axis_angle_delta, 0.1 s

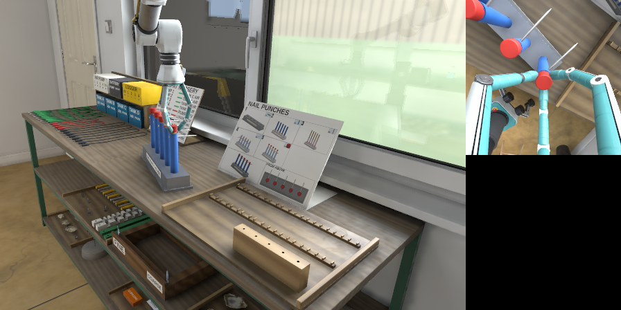R 303 -668 209, 1 -3 -100, -89 -46 0, 20, tips 0 -16 199, 15 9 198, -14 9 198. Base. Camera -775 -554 509, 90 -27 -34, -27 -96 4

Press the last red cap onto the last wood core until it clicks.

position: 0.0 -0.1 0.0; rotation: 0.85 0.52 -0.06 0.1; gripper: 0.6; thumb: 0.0 1.5 -0.5; index: -2.3 -1.2 -1.0; middle: 2.2 -1.3 -0.9
base: 0.0 0.0 0.0
